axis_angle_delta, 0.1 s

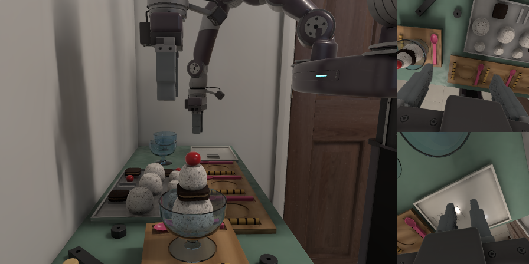R 415 -338 94, -1 -1 -100, -27 -96 1, 25. L 484 197 254, 0 -1 -100, 0 -100 1, 94. Base. Camera 448 701 272, -3 -98 -18, -100 3 1

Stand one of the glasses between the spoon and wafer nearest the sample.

right position: 4.5 0.7 0.6; rotation: -0.12 0.01 0.99 17.1; gripper: 2.1
left position: -2.7 3.5 -0.8; rotation: 0.22 0.97 0.06 0.2
base: 0.0 0.0 0.0
